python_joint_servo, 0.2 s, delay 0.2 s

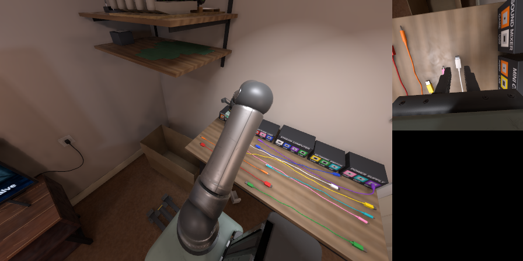R joints 89 41 21 86 -5 52 -67, 226 -570 95, 17 -1 -99, -6 -100 0, 26. Torso joints 529. Base. Camera -17 86 684, 44 -56 -70, -79 -61 0
arm.servo_j([1.560, 0.712, 0.367, 1.498, -0.096, 0.904, -1.172])
arm.gripper.move(0.026)
torso.move(0.529)
base.move(0.000, 0.000, 0.000)

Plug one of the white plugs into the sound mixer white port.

arm.servo_j([1.558, 0.787, 0.357, 1.517, -0.116, 0.823, -1.215])
